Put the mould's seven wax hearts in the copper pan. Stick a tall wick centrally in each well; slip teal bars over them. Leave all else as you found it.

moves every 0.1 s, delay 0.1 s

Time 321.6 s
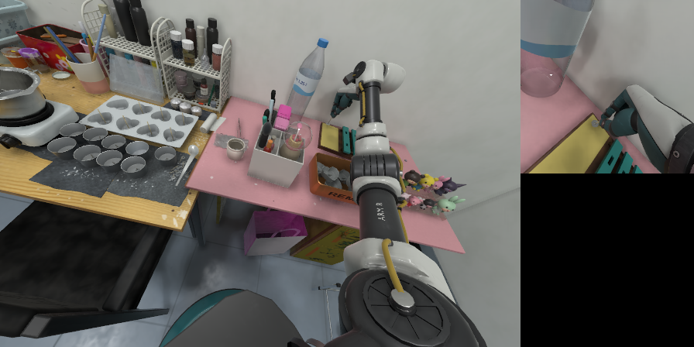C551 R598588409500600500490500600000t515538625i517551625m506543571r490541563l479539557e584567312 E462536

hold
R499488495
R498476492501500501500
R496461489502500501500
R495451486502500501500
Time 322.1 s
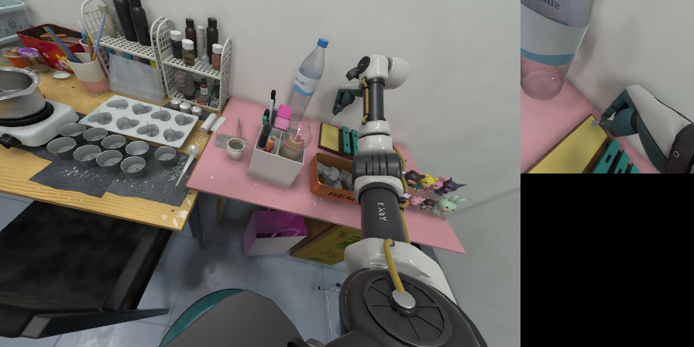C551 R597580407499600501490499600000t515538625i517551625m506543571r490541563l479539557e586565311 E462536

R492444485502499502500
R490443486
R488444486502499502500
R486445486
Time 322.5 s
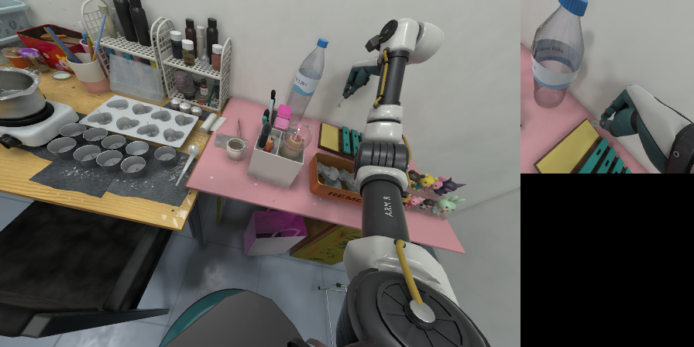C551 R594561403497600503489497599000t515538625i517551625m506543571r490541563l479539557e583560314 E462536

R485445486502500502500
R481445487
R478446488502500502500
R474447488502499502500
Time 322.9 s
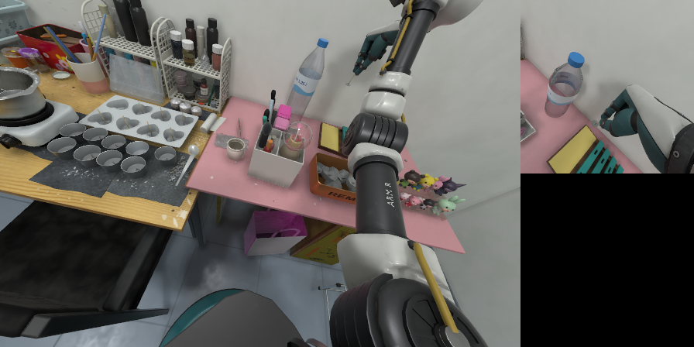C551 R588539398494600505489494599000t515538625i517551625m506543571r490541563l479539557e572549319 E462536

R472450489
R469452490501499502500
R464456491502500502500
R461461492502500502500
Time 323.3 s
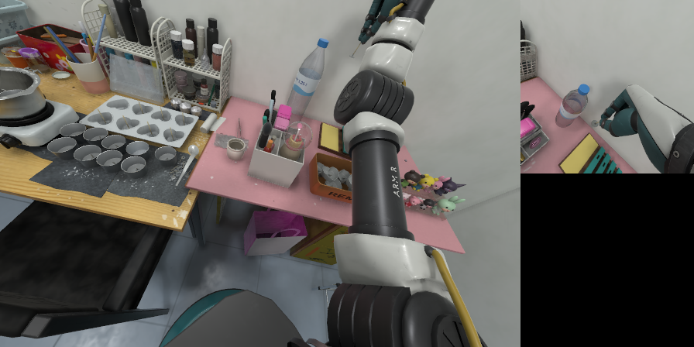C551 R576520395491599507488492599000t515538625i517551625m506543571r490541563l479539557e559533321 E462536

R464470495
R471479497501499501500
R484489498
R494495498
